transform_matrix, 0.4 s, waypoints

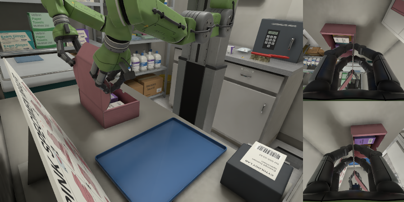R 585 -126 1059, -2 48 -87, -100 3 4, 0, tips 18 -8 146, 18 6 146, -18 6 146, -18 -7 146. L 589 162 1060, -3 -49 -87, 100 -1 -3, 0, tips 18 7 146, 18 -7 146, -18 -7 147, -18 6 147. Base. Camera 823 639 1279, -59 -67 -46, -77 64 5
right matrix: -0.044 -0.999 -0.018 0.585 -0.874 0.030 0.485 -0.126 -0.484 0.037 -0.874 1.059; gripper: 0.000; thumb: 0.018 -0.008 0.146; index: 0.018 0.006 0.146; middle: -0.018 0.006 0.146; ring: -0.018 -0.007 0.146
left matrix: -0.010 0.999 -0.032 0.589 0.874 -0.007 -0.485 0.162 -0.485 -0.032 -0.874 1.060; gripper: 0.000; thumb: 0.018 0.007 0.146; index: 0.018 -0.007 0.146; middle: -0.018 -0.007 0.147; ring: -0.018 0.006 0.147
base: 0.000 0.000 0.000

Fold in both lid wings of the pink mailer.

right matrix: -0.381 -0.907 0.178 0.568 -0.792 0.420 0.443 -0.122 -0.477 0.028 -0.878 1.060; thumb: 0.018 0.008 0.139; index: 0.018 -0.016 0.134; middle: -0.018 -0.014 0.135; ring: -0.018 0.015 0.134
left matrix: -0.347 0.923 0.168 0.573 0.808 0.385 -0.447 0.159 -0.477 -0.020 -0.879 1.061; thumb: 0.018 -0.009 0.138; index: 0.018 0.013 0.135; middle: -0.018 0.018 0.133; ring: -0.018 -0.016 0.134
